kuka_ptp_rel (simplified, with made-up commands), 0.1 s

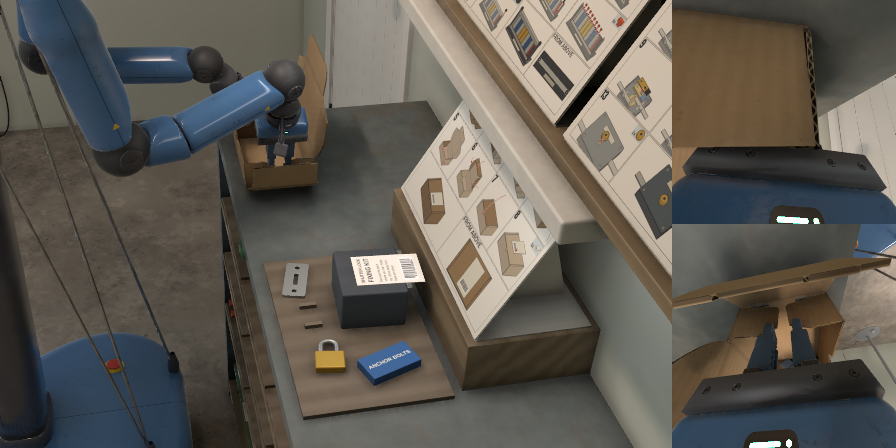R joints -19 8 98 18 -98 -66, 459 -13 68, 1 33 -95, -100 2 -1, 22. L joints -10 -14 105 -14 -52 11, 486 185 24, 65 8 -75, 3 99 13, 18. Torso joints 770. Base. Camera 160 -1668 1124, 20 79 -59, 97 -22 3

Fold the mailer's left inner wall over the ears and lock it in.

R: PTP_REL {A1 -0.03, A2 -0.05, A3 0.09, A4 -0.01, A5 -0.01, A6 0.03}
R: GRIP(25.1)
L: PTP_REL {A1 1.62, A2 -0.19, A3 0.87, A4 4.59, A5 -0.09, A6 -2.34}
L: GRIP(9.1)
